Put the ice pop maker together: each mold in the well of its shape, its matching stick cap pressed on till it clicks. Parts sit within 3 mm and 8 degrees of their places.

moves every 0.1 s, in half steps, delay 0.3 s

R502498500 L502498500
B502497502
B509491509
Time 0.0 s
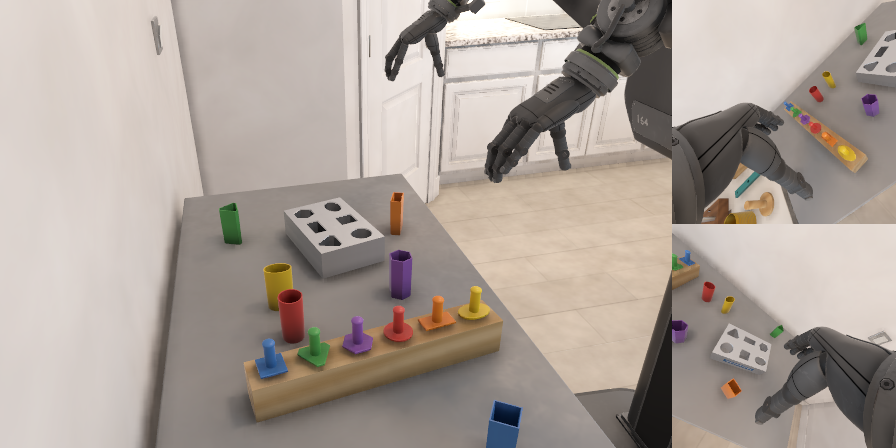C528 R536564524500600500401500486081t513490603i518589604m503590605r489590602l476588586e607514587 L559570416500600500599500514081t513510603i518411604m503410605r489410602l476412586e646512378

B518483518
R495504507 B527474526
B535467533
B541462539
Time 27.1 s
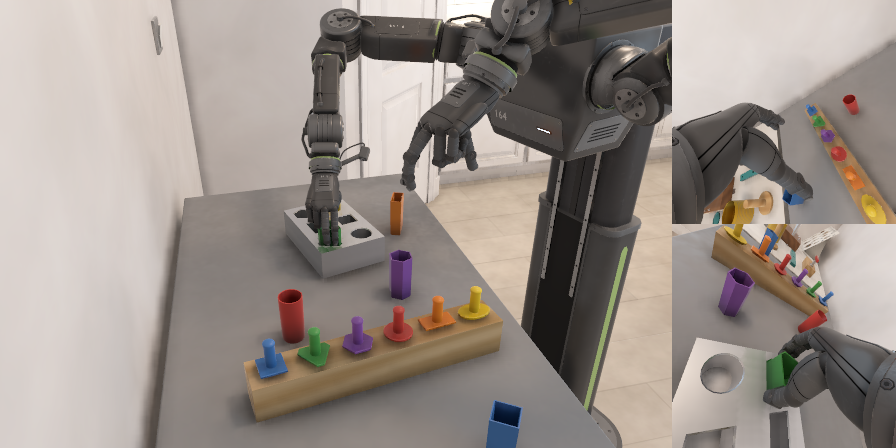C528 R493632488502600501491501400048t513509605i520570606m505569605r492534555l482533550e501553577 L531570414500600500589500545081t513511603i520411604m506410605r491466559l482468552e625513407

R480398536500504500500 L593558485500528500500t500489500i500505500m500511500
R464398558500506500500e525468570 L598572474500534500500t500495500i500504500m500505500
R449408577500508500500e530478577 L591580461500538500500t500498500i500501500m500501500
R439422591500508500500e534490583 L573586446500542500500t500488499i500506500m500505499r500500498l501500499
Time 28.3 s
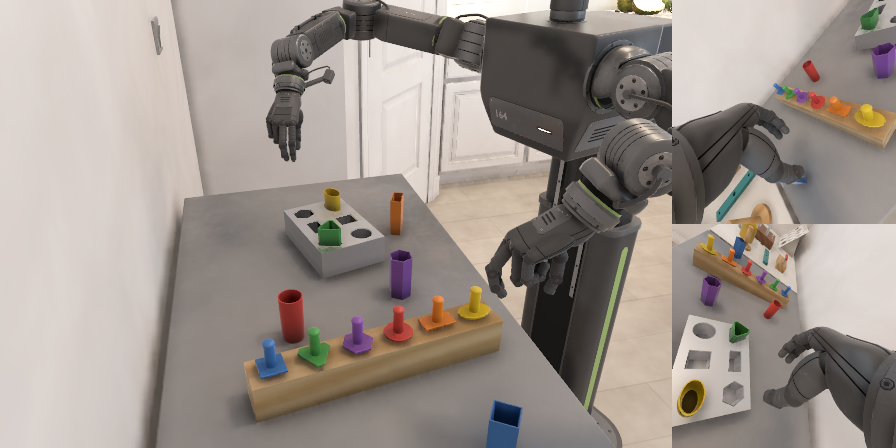C528 R472598519501600500481500402048t513509605i520570606m505570605r492534555l482533550e514548605 L555602391500600501600500495047t513491605i520431605m505430605r492466556l482467550e651570397

R423476612500510502500 L460574442498534500500e413528493
R423484614500510502500 L481568468498524500500e449510495
R427492614502508502500 L503558488498514500500e486498497
R439504597502506502500 L512538497e502494498
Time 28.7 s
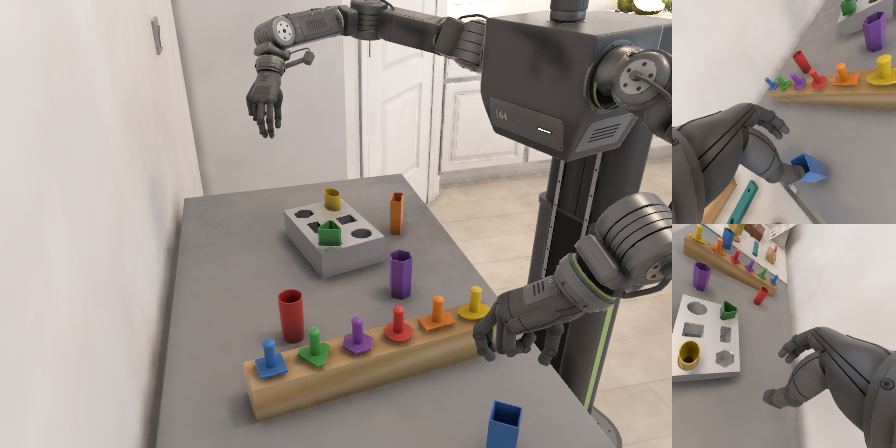C528 R460592538501600500476500403048t513509605i520570606m505570605r492534555l482533550e518549611 L548614374500600501596500472048t513491605i520431605m505430605r492466556l482467550e636583395

R455514573502504502500 L510518499e504496500
R472514541
R488508519
hold
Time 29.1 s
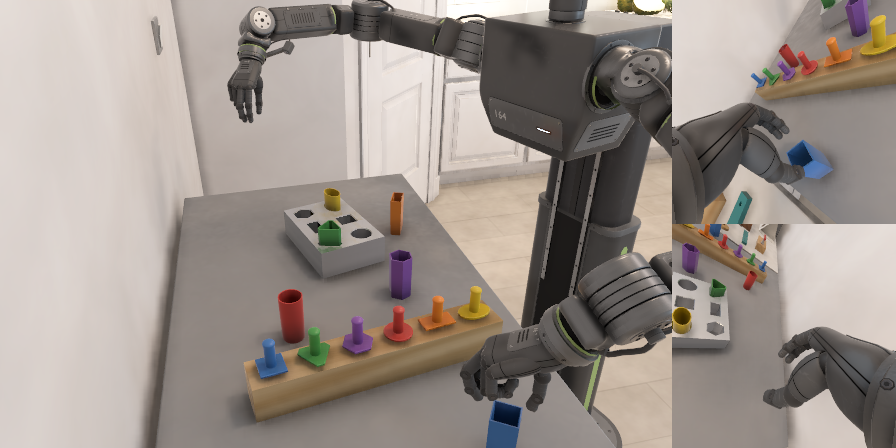C528 R447590557500600499471499404048t513509605i520570606m505570605r492534555l482533550e518550612 L546625371500600500592500461048t513491605i520431605m505430605r492466556l482467550e631583395

R502500502
L504498502
hold
hold
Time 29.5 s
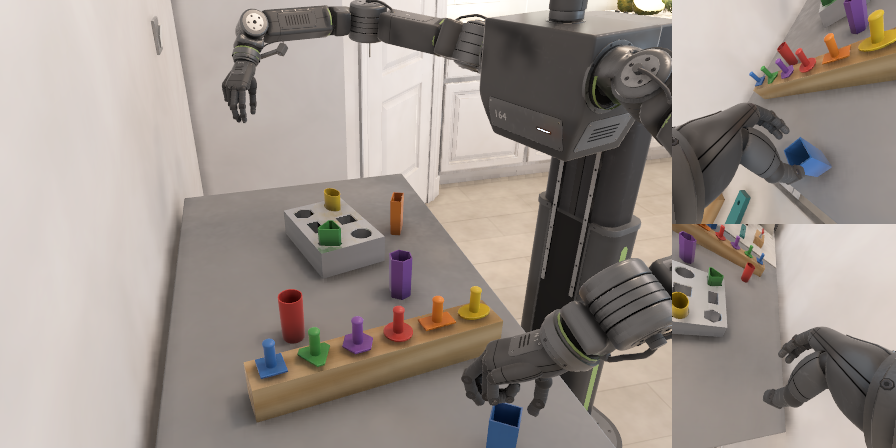C528 R443592562500600500470500405048t513509605i520570606m505570605r492534555l482533550e517551611 L546626370500600500592500461048t513491605i520431605m505430605r492466556l482467550e631583395

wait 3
L502498502
hold
hold
L502516502
L502534500t500497500i500503500m500503500
L502548500t500495500i500505500m500505500
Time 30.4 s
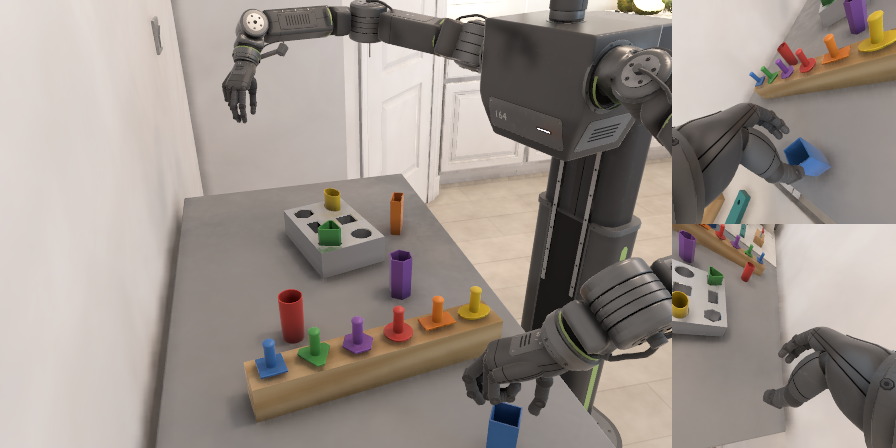C528 R444592562500600500470500405048t513509605i520570606m505570605r492534555l482533550e517551611 L547626370500600500592500461048t513491605i520431605m505430605r492466556l482467550e632583395

L502548500t500495500i500505500m500505500
L502534502t500496500i500505500m500505500
Lt500496500i500505500m500505500
Lt500496500i500505500m500505500
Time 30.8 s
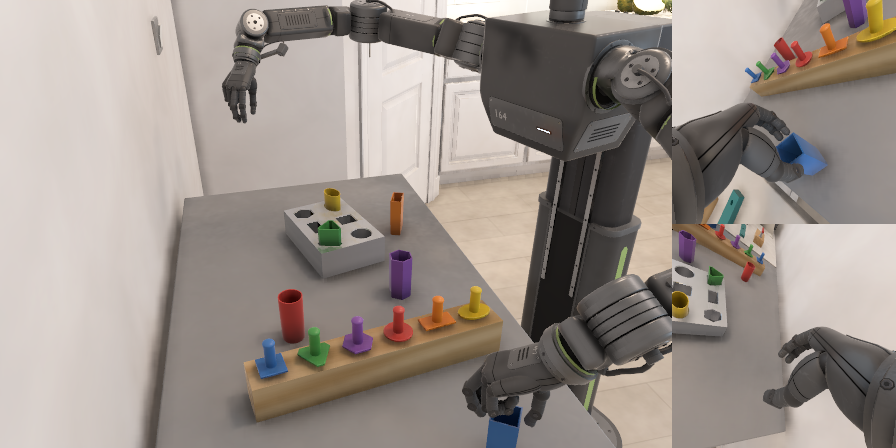C528 R443593562500600500470500405048t513509605i520570606m505570605r492534555l482533550e517551611 L547632370500600500592500461041t513488605i520434605m505434605r492466556l482467550e631585395

Lt500496500i500505500m500505500
Lt500499500i501500500m500501500
L502496500t500493499i500502499m500502499r500500499l500500499
L500478502t501487497i499505499m500504498r500500497l500500498
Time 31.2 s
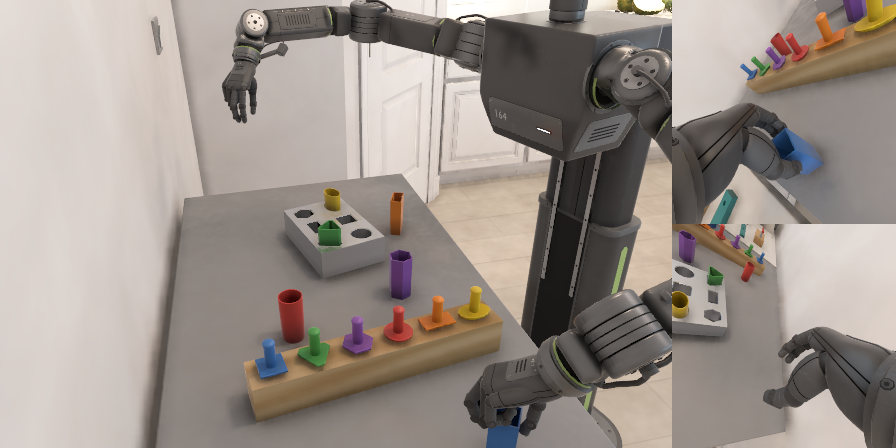C528 R444592562500600500470500405048t513509605i520570606m505570605r492534555l482533550e517551611 L547635370500600500592500461032t513484605i520440605m505439605r492466556l482467550e631586396

L501454506t501484496i499507498m500507497
L494422523500496500500r500500497l501500498
L488402541500492500500i499509498m499508498l501500498
L479400568500488500500t501485497r500500498
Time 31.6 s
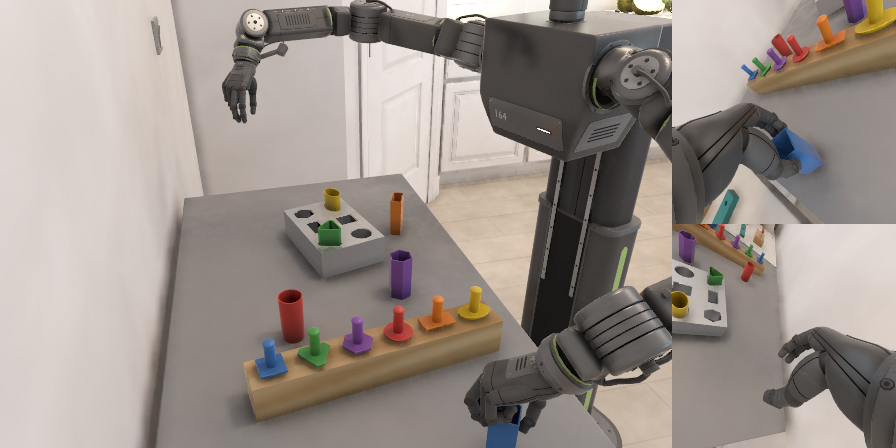C528 R443593562500600500470500405048t513509605i520570606m505570605r492534555l482533550e517551611 L546633370500600500592500461030t513483604i520440605m506440605r492466554l482467549e631586396

L471412589500484500500i499508499r500500498l500500498
L464428604500480500500
L463440612502478502500r500500498l500500498
L462452618502476502500
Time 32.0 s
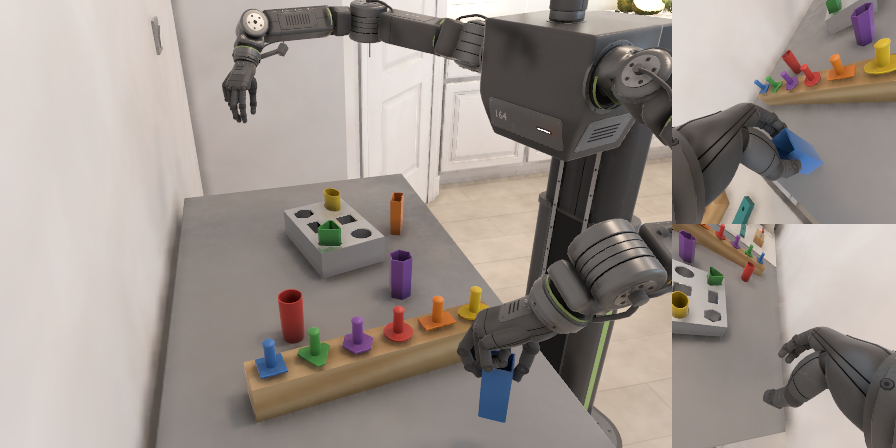C528 R444592562500600500470500405048t513509605i520570606m505570605r492534555l482533550e517551611 L544617378500600499594499466030t513483604i520440605m505440605r492467551l483467547e633581394

L460460623502476502500
L458468625502476502500r500499498l500499499e447508497
L456472625502478502500e439496494
L456478625502478502500e425488495
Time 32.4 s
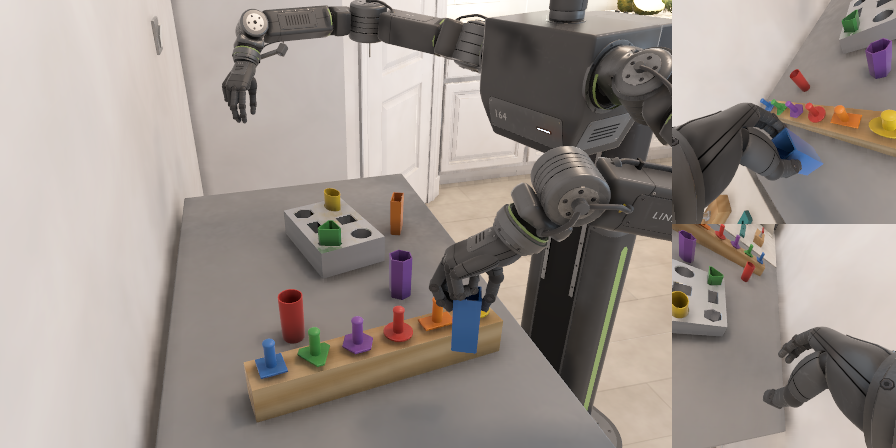C528 R443593562500600500470500405048t513509605i520570606m505570605r492534555l482533550e517551611 L537607398501600499598499479030t513483604i520440605m505440605r492467549l482467545e633579394

L458482627502478500500e415482496
L458486627502476500500e400474502
L458488627500476500500e390470507
L458492627500478502500e383464516
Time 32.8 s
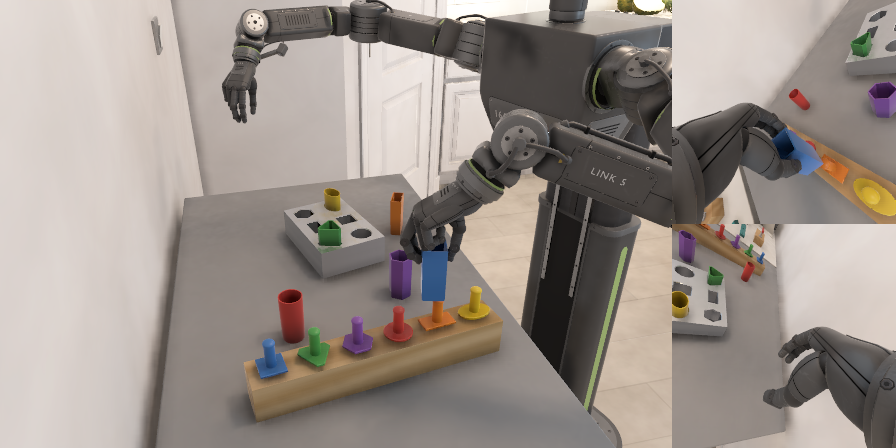C528 R443593562500600500470500405048t513509605i520570606m505570605r492534555l482533550e517551611 L530603420500600500600500492030t513483604i519440605m505440605r492466548l482466544e623579393

L458494627502478502500e376450527
L458496627502478502500r500499499l500499499e371422537
L458498627502476500500e366402552
L460502625500476500500e368390571
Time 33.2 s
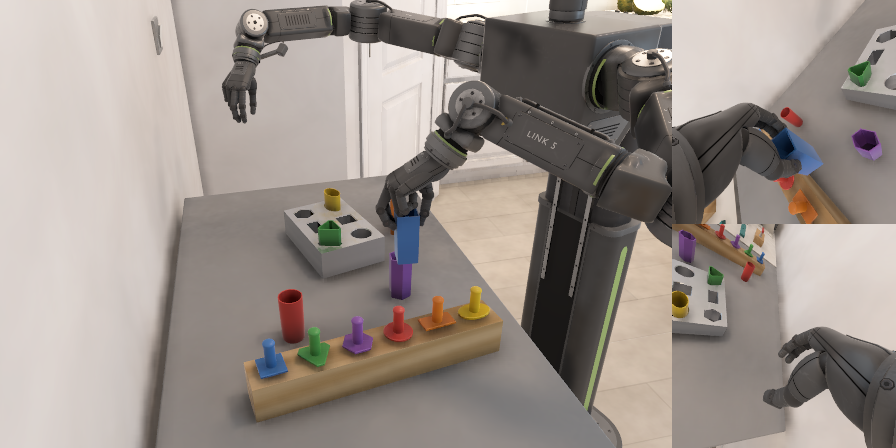C528 R443593562500600500470500405048t513509605i520570606m505570605r492534555l482533550e517551611 L522601443500600499600500507030t513483604i519440605m505440605r492466548l482466544e604574395

L460504625500476500500e374396589
L460506625500478502500r499499500e382406608
L460508625500478502500e392418623
L460512625502478502500e405424638
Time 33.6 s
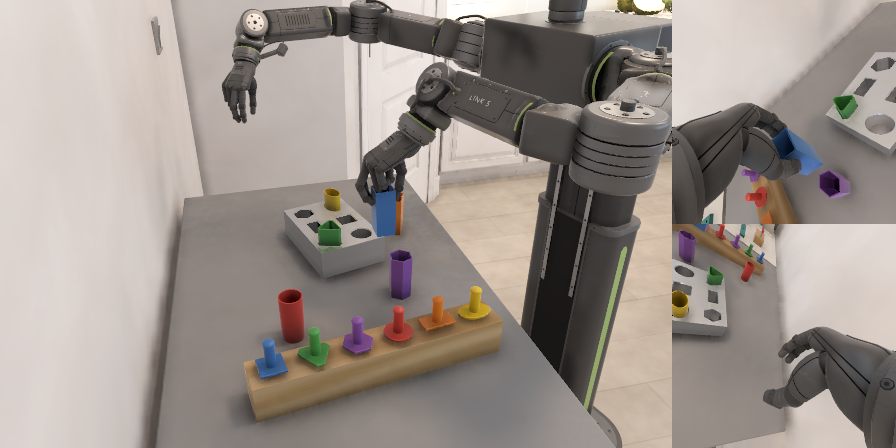C528 R443593562500600500470500405048t513509605i520570606m505570605r492534555l482533550e517551611 L515601466501600500598500521030t513483604i519440605m505440605r492465547l482465543e581559403

L458514625502478502500e416456641
L460520623500480500500e428484640
L462524618500484500500e441504633
L470526598e457516609
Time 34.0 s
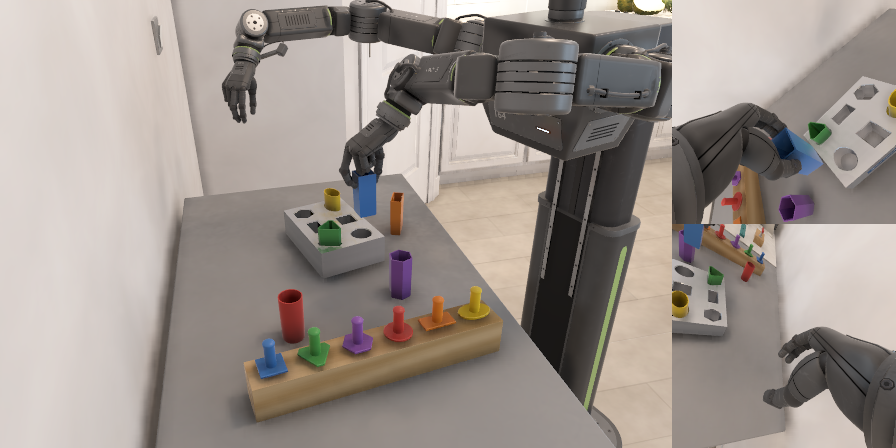C528 R443593562500600500470500405048t513509605i520570606m505570605r492534555l482533550e518550611 L507603488500600500594500534030t513483604i519440605m505440605r491464547l482465543e562543424

L479524572502494502500e472520579
L490516541502498502500
hold
hold
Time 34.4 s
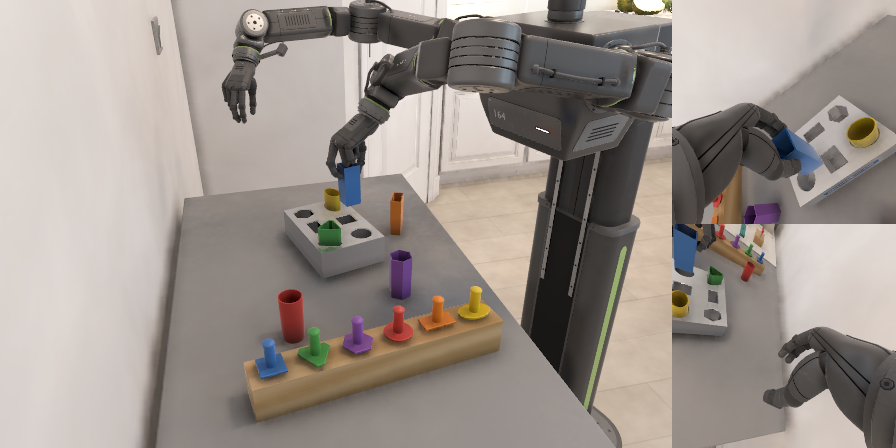C528 R443593562500600500470500405048t513509605i520570606m505570605r492534555l482533550e518551611 L501608507501600499591500542030t513483604i519440605m505440605r491464547l482465543e551541448

hold
hold
hold
hold
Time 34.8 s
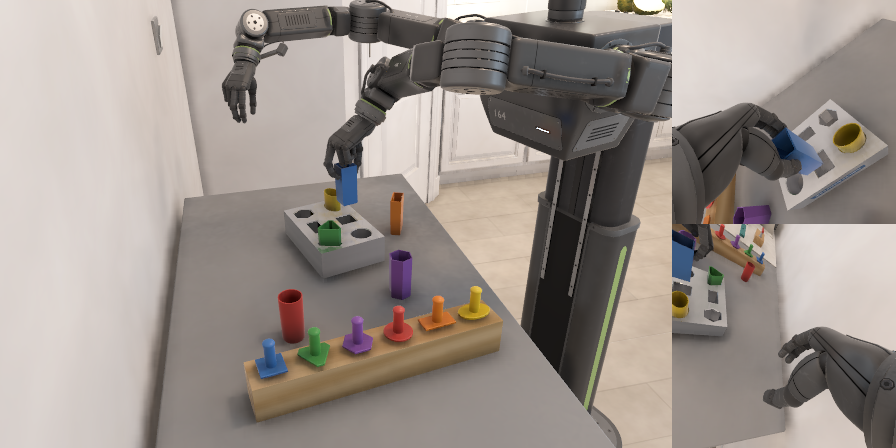C528 R443593562500600500470500405048t513509605i520570606m505570605r492534555l482533550e517550611 L500609511500600500590500543030t513483604i519440605m505440605r491464547l482465543e549543453

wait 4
L504498498t500485497m500507498
hold
hold
hold
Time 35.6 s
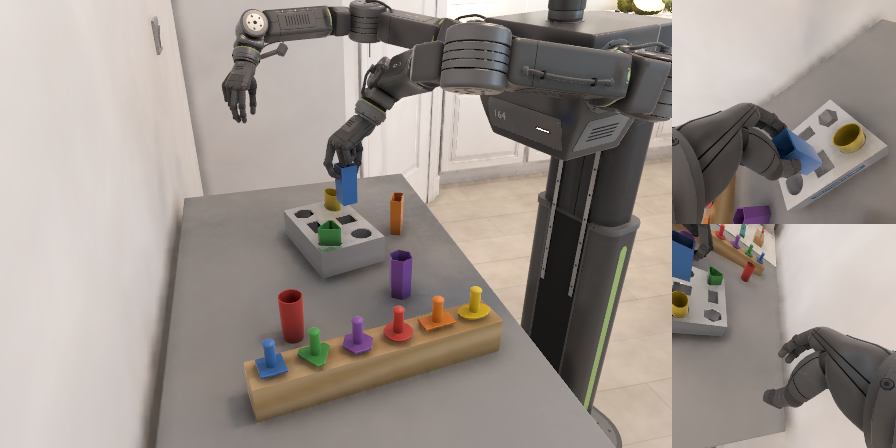C528 R443593562500600500470500405048t513509605i520570606m505570605r492534555l482533550e517550611 L500609511500600500590500543030t513483604i519440605m505440605r491464547l482465543e549543453

L502516498502500502500
L502536498e494538497
L502560498502500502500e491562495
L502574498502500502500e491578495
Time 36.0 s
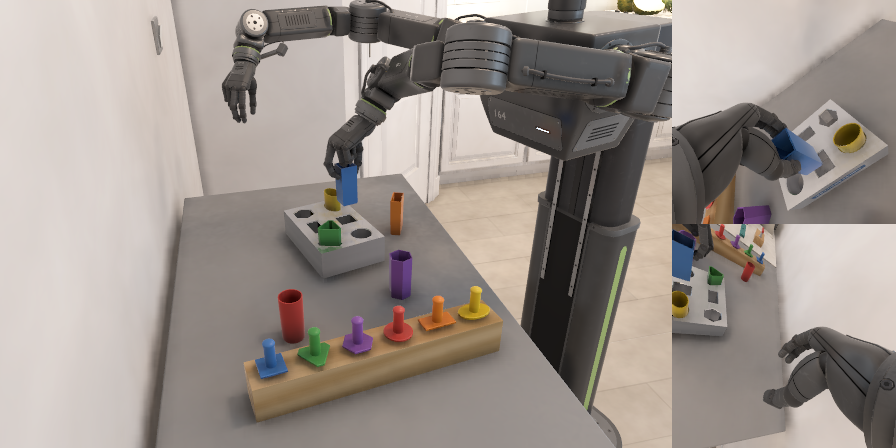C528 R443593562500600500470500405048t513509605i520570606m505570605r492534555l482533550e517550611 L500609511500600500590500543030t512483604i519441605m505440605r491464547l482465543e550543453

L502582498502500502500e494580499
Re496504496 L504582500t501488498i500506499m500506499e498578500
L504568500t500496500i500502500m500502500e500568502
L504548500t500501500i500499500m500499500e500548504
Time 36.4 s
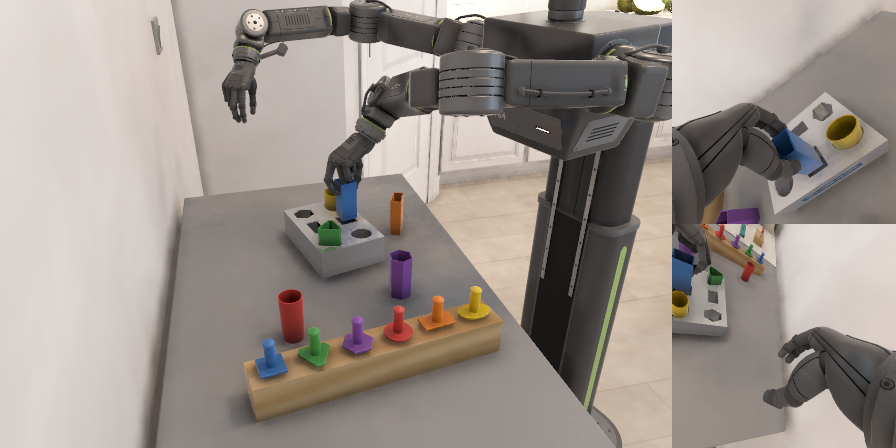C528 R443593562500600500470500405048t513509605i520570606m505570605r492534555l482533550e517550611 L499620511499600501590500543030t512483604i519441605m505440605r491464547l482465543e548552452

Re497496494 L504528500t500501500i500499500e502530504
L504512500t500501500i500498500m500498500
Lt500502500i500498500m500498500
Lt500505500i500494500m500494500r500501501l500500501
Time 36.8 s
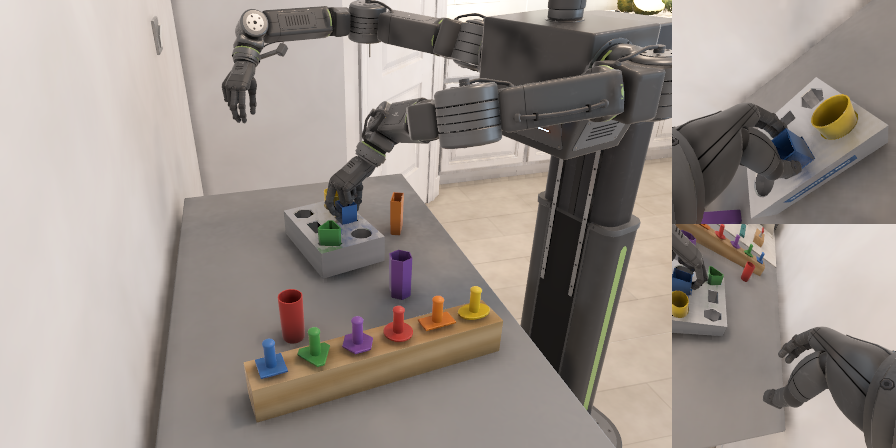C528 R443593562500600500470500405048t513509605i520570606m505570605r492534555l482533550e517551611 L499632511499600502590500543033t512485605i520439606m505439606r491464547l482465543e548564452

Lt500504500r500502503
Lt501502500r500501505l501502504
L504492500l501503504
L504472500r500500502l501501504e498476502
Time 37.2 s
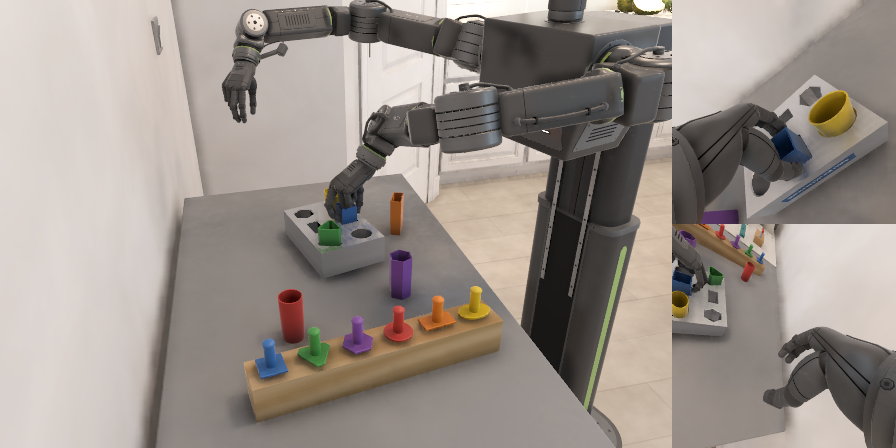C528 R443593562500600500470500405048t513509605i520570606m505570605r492534555l482533550e518550611 L500632511499600502590500543040t512488605i520435606m505435606r491465548l481465543e548565452

L506450499t500499500i500501500m500501500r500500504l500500504e498454498
L510432503500506500500t500494499i500503499m500503499r500500503l500500502e500438498
L521430508500514500500t500497500i500503500m500503500l500500502e503440492
L538444516500526500500t500495500i500503500m500503500l501500500e506464481
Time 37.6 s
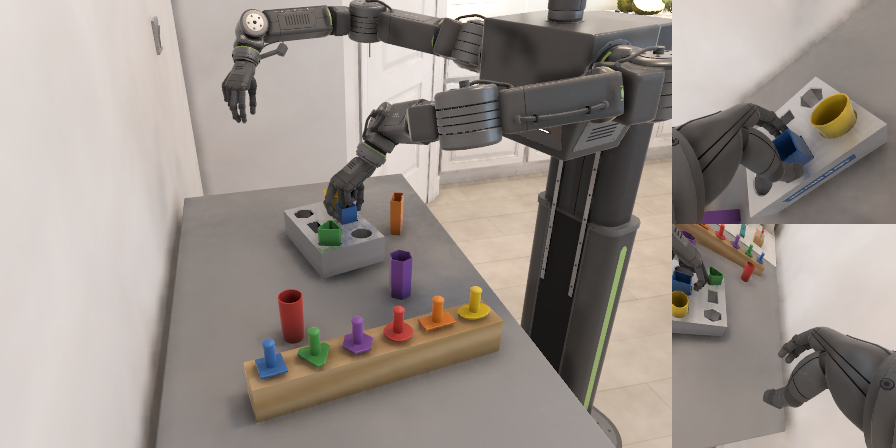C528 R443593562500600500470500405048t513509605i520570606m505570605r492534555l482533550e518550611 L500630511499600502590500543043t513489605i520433606m505433606r491466552l482467548e548564452

L555466523498536500500t500501500i500500501m500501500r500500501e508486475
L565488528498542500500t500501500i500499500e506510477
L569500531498546500500i500499500e506528475
L570510533498546498500i500500499e504540478
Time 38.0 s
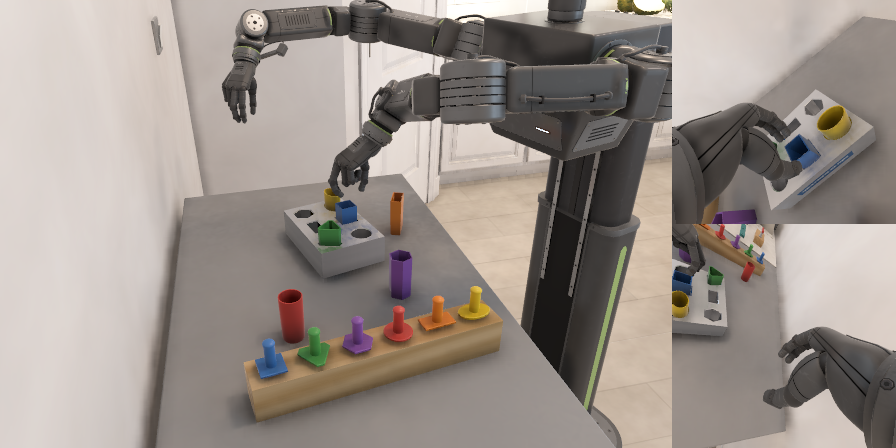C528 R443593562500600500470500405048t513509605i520570606m505570605r492534555l482533550e518550611 L504619513499600502594500533035t513484605i520436605m505436605r491466555l482467550e549554450

L570516533500546498500e506550481
L567522531500546498500e508560481
L563526528500544500500e511570485
L557528522500536500500e511566489
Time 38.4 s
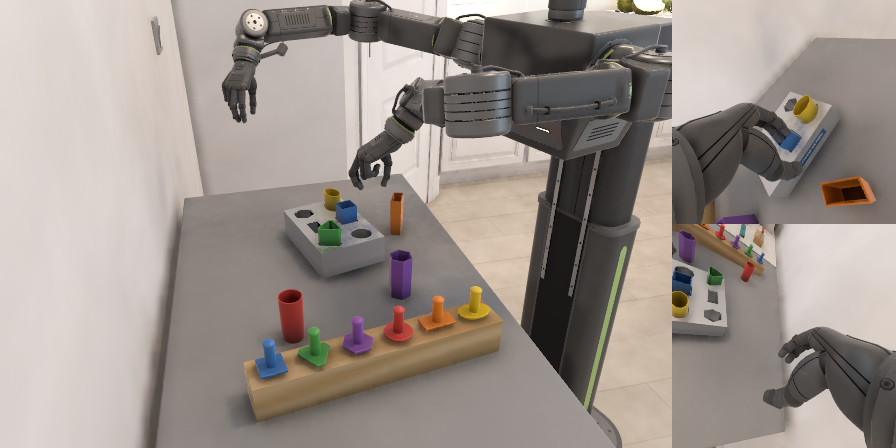C528 R443593562500600500470500405048t513509605i520570606m505570605r492534555l482533550e517550611 L515619518499600500600501506037t513485604i520436605m505436605r491466556l483467550e550557446

L544526518500524500500e508548497
L527516511
hold
L506502501500502500500
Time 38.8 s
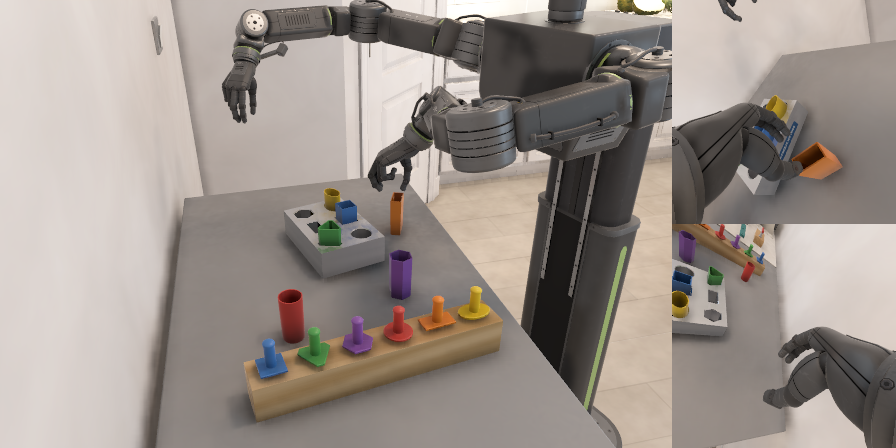C528 R443593562500600500470500405048t513509605i520570606m505570605r492534555l482533550e517550611 L526624523500600500598500482037t513485604i520436605m505436605r491466556l483467550e551568443

hold
hold
hold
hold
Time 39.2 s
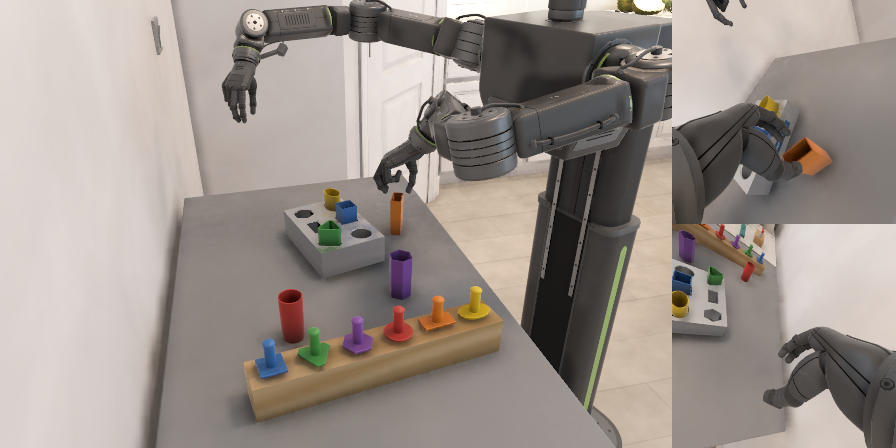C528 R443593562500600500470500405048t513509605i520570606m505570605r492534555l482533550e517550611 L528626524500600500598500478037t513485604i520436605m505436605r491466556l483467550e552571443

L502516498e504522500
L502534498t500497500i500502500m500503500e510546499
L502548498t500495500i500504500m500505500e512554501
L502548500t500495500m500505500e510544503
L504534500t500496500i500504500m500505500e505522506
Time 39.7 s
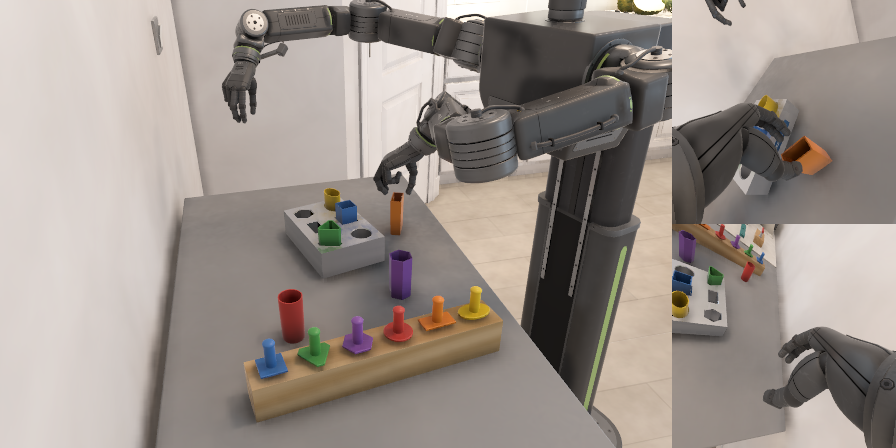C528 R443593562500600500470500405048t513509605i520570606m505570605r492534555l482533550e517550611 L528627524500600500598500478037t513485604i520436605m505436605r491466556l483467550e552572443

Lt500496500i500504500m500505500e502510502
Lt500496500m500505500
Lt500496500i500503501m500505500
Lt500501500i500503501m501500500
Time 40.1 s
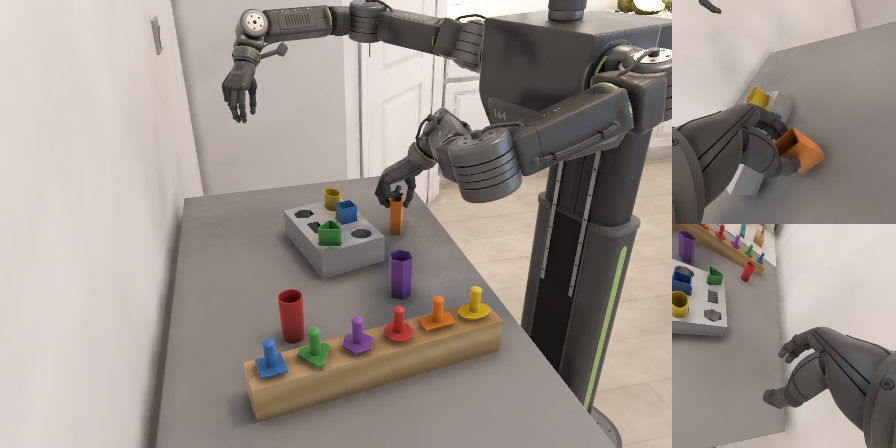C528 R443593562500600500470500405048t513509605i520570606m505570605r492534555l482533550e517550611 L528635524500600500598500478026t513480605i520441605m505442605r491466556l483467550e554580443

L502494500t500501500i500504500m500499500
L502478500i500506500
L500454498500498500500i500507500e490464501
L493422495500492500500t500492499i500502499m500504499r500500499e480416506
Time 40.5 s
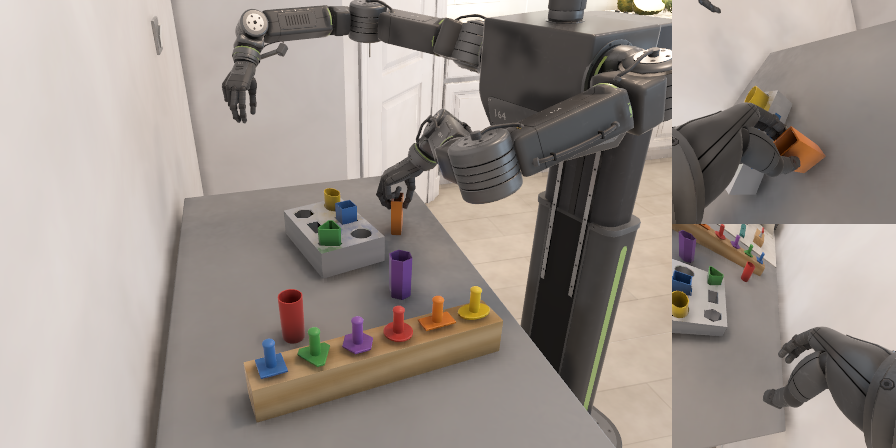C528 R443593562500600500470500405048t513509605i520570606m505570605r492534555l482533550e517550611 L528635524500600500598500478022t513479605i520444606m506445606r491466556l483467550e554580443

L481398488500482500500t501485497i499503498m500506498r500500497l500500498e479378506
Re498496496 L458394478500470500500t502481495i498506497m500508497e485372510
L436404466500462500500t502484495l500500498e495390507
L415424456500456500500t502484495i499510497m499508497r500500498l500500498e501414506
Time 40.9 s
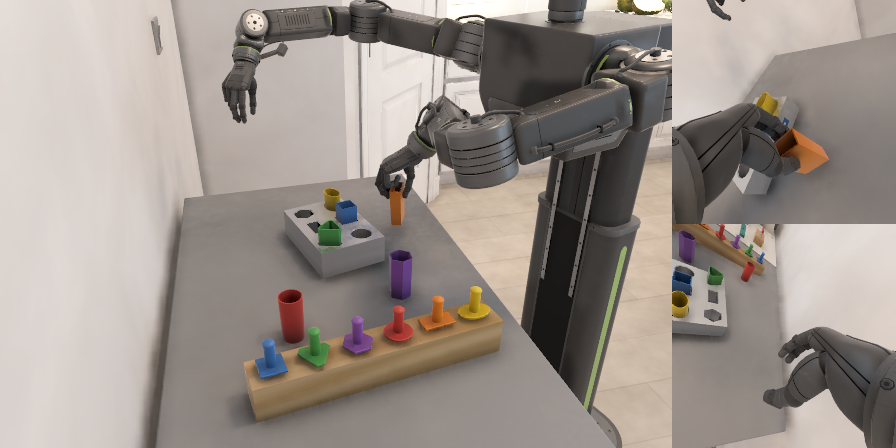C528 R443593562500600500470500405048t513509605i520570606m505570605r492534555l482533550e517550611 L527626523500600500598500481020t512479605i520447606m505446605r491466555l483467550e552574443

L402440449500454500500r500500498e501438510
L396458446500454500500r500500498l501499498e498462518
L392472445500454500500e496478520
L392488445500454502500i498509497m500508497r500500498l500500498e493494527
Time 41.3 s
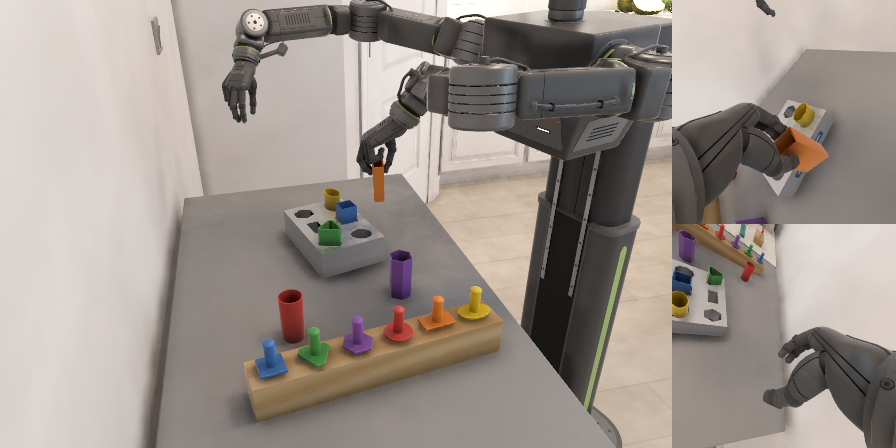C528 R443593562500600500470500405048t513509605i520570606m505570605r492534555l482533550e517550611 L515610518500600500600500504019t513477604i520446605m505446605r491466552l482467547e550554444

L396500444498456502500
L413512454498468502500
L436522464498480502500r500499498l500499499
L466518479
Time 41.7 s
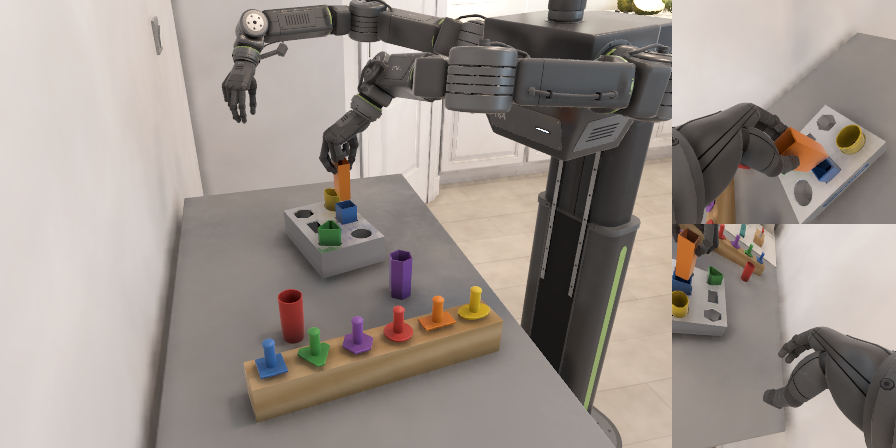C528 R443593562500600500470500405048t513509605i520570606m505570605r492534555l482533550e518550611 L495606509501600501595499531019t513477605i520446605m505446605r492466550l482466545e550549447

hold
L500502496
hold
hold
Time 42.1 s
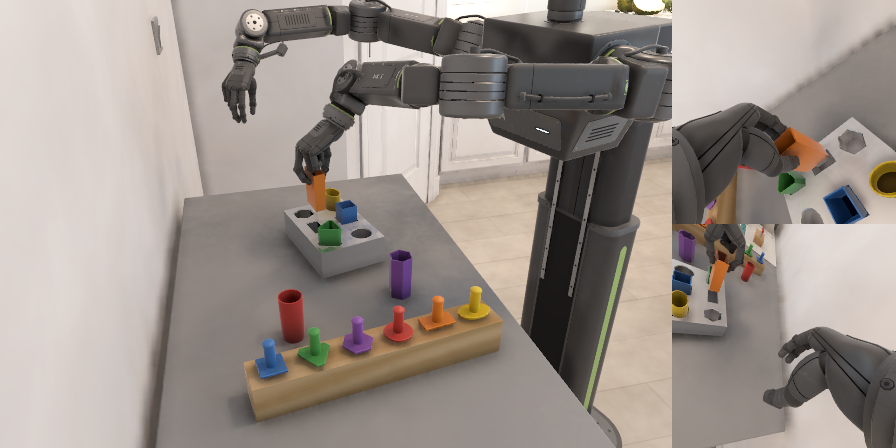C528 R443593562500600500470500405048t513509605i520570606m505570605r492534555l482533550e518550611 L484609503501600500590499543019t513477605i520446605m505446605r492465548l482466543e549552451

hold
hold
L502518500496498498500
L502538500492498499500
L502560500488500497500e492542525
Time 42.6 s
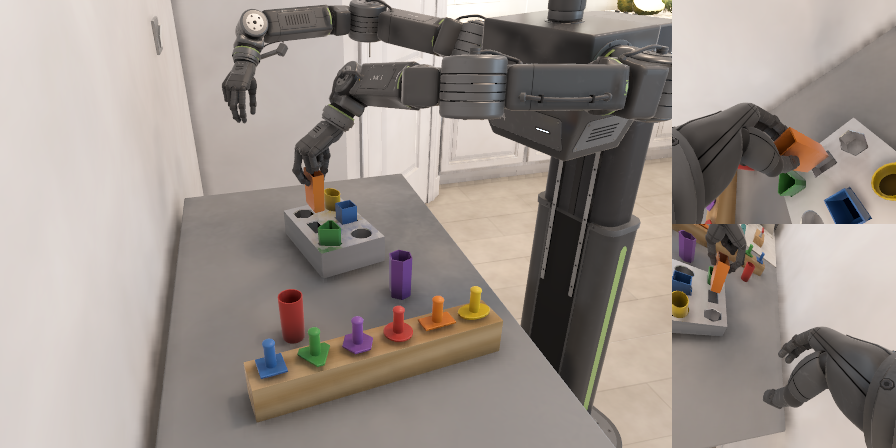C528 R443593562500600500470500405048t513509605i520570606m505570605r492534555l482533550e518550611 L484609503500600500590500543019t513477605i520446605m505446605r492465548l482466543e549552451

Re498498496 L502574500488500497500e492558525
L504584500e498572518
Re496504496 L504582500t501488497i499507498m500506498r500499499e501578514
L504568500t500496499i500502499m500502499r500499500e505566508
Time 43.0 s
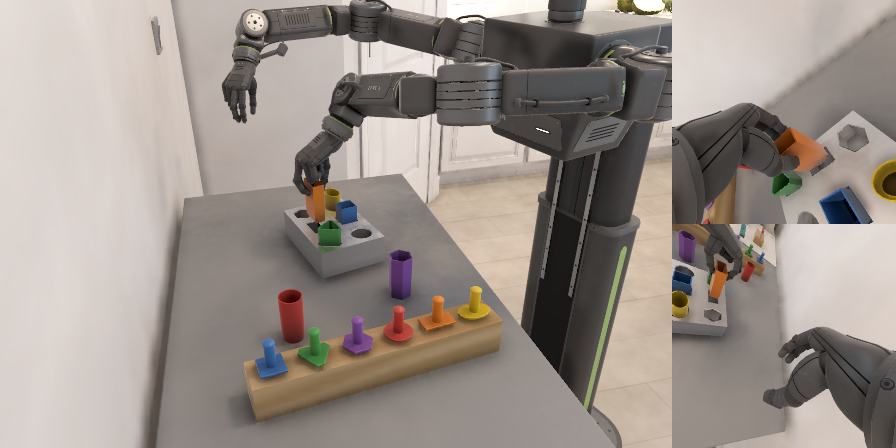C528 R443593562500600500470500405048t513509605i520570606m505570605r492534555l482533550e518550611 L484616503501600495590501543019t513477605i520446605m505446605r492465548l482466543e548556453

L504550500t500501500i500499500m500499500r500501500e505552508
L504528500t500501500i500499500r500501500e504532504
Lt500501500i500498500m500498500
Lt500502500i500497500m500497500
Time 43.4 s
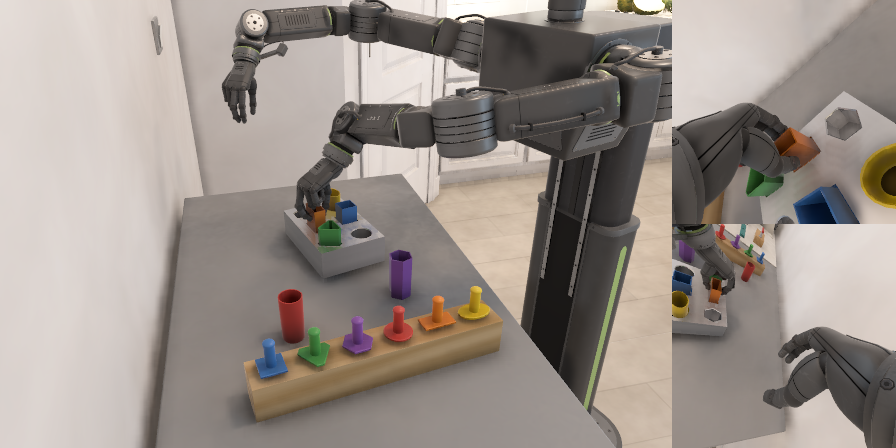C528 R443593562500600500470500405048t513509605i520570606m505570605r492534555l482533550e518550611 L484630503502600492590502543020t513479605i520446605m505446605r492465548l482466543e548568456

Lt500505500i500494500m500494500r500500501l500500501
Lt500504500r500500503l500500502
Lt500502500l500501502
L502492500r500501505l501502503
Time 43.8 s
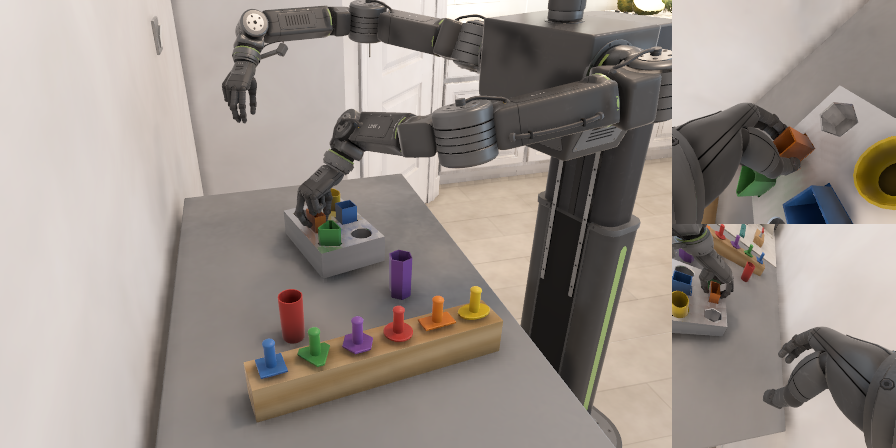C528 R443593562500600500470500405048t513509605i520570606m505570605r492534555l482533550e518551611 L484633503502600492590502543025t513481605i520443605m505443605r492466548l482466543e548572456

L504476500l501502503e496478502
L504454498t500502500i500497500m500497500r500500504e494456501
L503428490t500508500i500491500m500491500r500500502e493436495
L501418474t500510500i500489500m500490500l500500501e500428478
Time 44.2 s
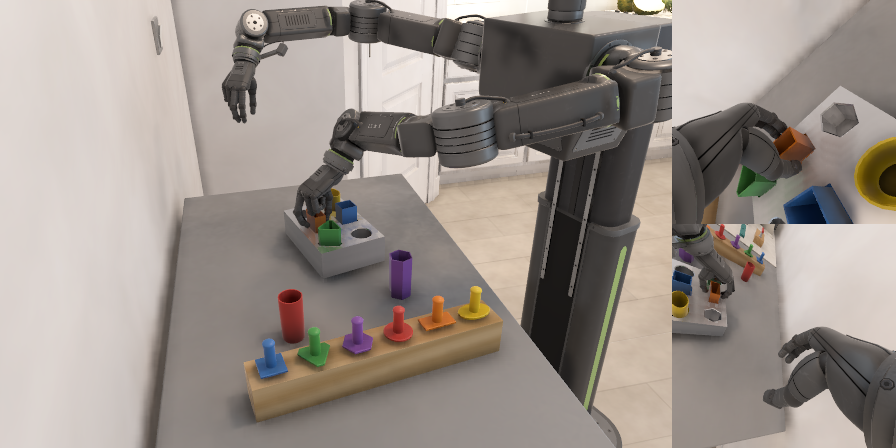C528 R443593562500600500470500405048t513509605i520570606m505570605r492534555l482533550e518551611 L484632503502600492590502543032t512484605i520439605m505439605r492466552l482467547e548572456

L498426442502502500500r500500501
L495444410504504500500l500500501
L493466386504506500500e528460417
L491482374504506500500m500499500e534466416
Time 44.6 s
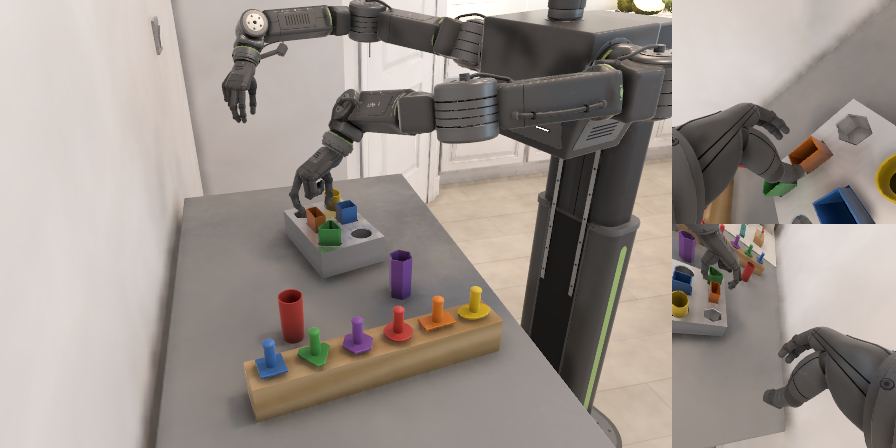C528 R443593562500600500470500405048t513509605i520570606m505570605r492534555l482533550e518550611 L483621500502600492590502543049t512491605i520429606m505430605r492467555l482468549e548562454

L491494372504506502500l500499501e536478420
L491500374504506502500e540496422
L491508374504506502500e539516428
L491514374504506502500
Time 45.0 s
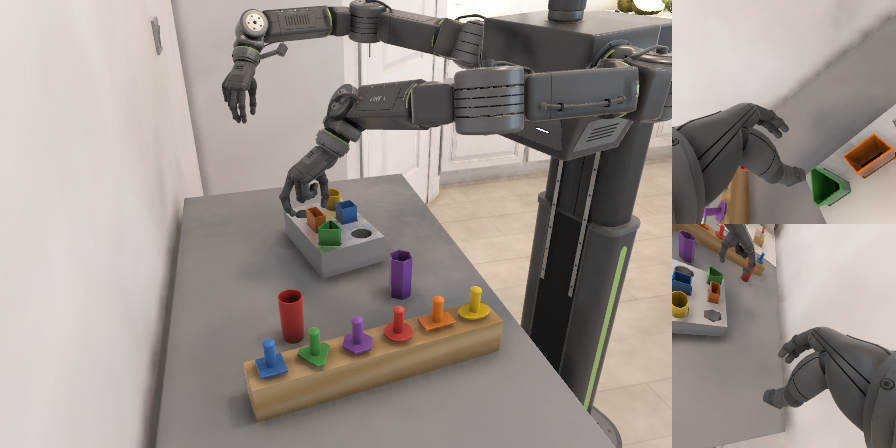C528 R443593562500600500470500405048t513509605i520570606m505570605r492534555l482533550e517550611 L481615481501600495592501540054t512494605i520427605m505428605r492467556l482468549e552554439

L491520372504504502500
L491524374504504502500
L494530380504504502500
L495534390502506502500
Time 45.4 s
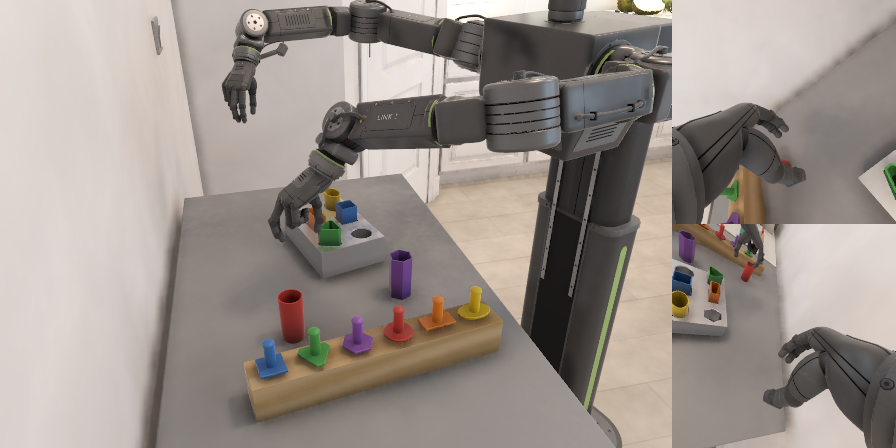C528 R443593562500600500470500405048t513509605i520570606m505570605r492534555l482533550e518551611 L478617459501600497593500536054t512494605i520427605m505427605r492466556l482467550e559555425

L497536414
L498532440
L501520468
L501508486
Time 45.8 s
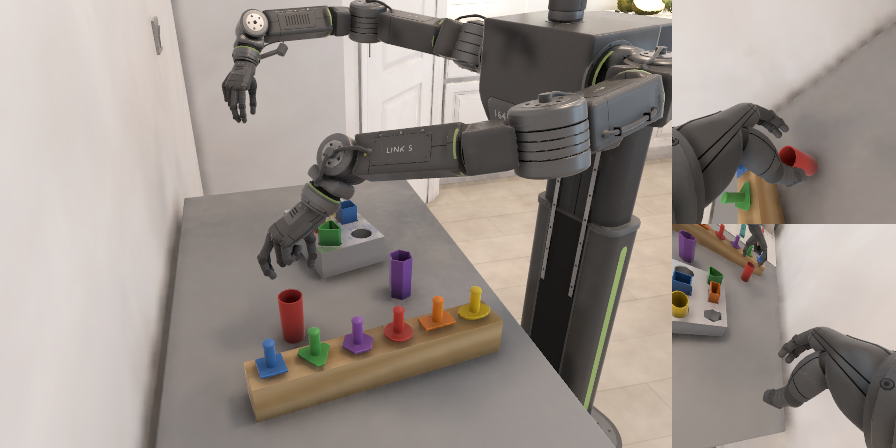C528 R443593562500600500470500405048t513509605i520570606m505570605r492534555l482533550e518551611 L476622439500600500594500534054t512494605i520427605m505427605r492466556l482467550e566560417

hold
hold
hold
hold
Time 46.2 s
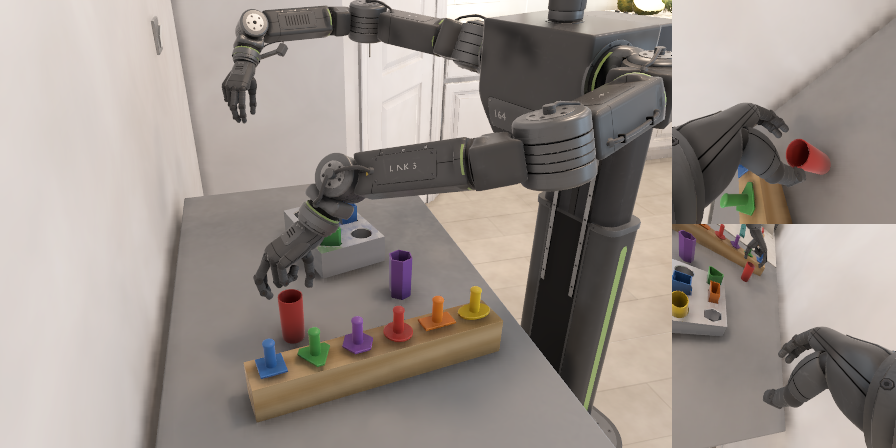C528 R443593562500600500470500405048t513509605i520570606m505570605r492534555l482533550e518551611 L476626433500600500594500533054t512494605i520427605m505427605r492466556l482467550e567563415

hold
hold
hold
L504498502
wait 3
L504516500e493506507
L504534500502500500500t500498500i500502500m500503500e493514509
L502548502t500496500i500505500m500505500
L502548500t500496500m500505500
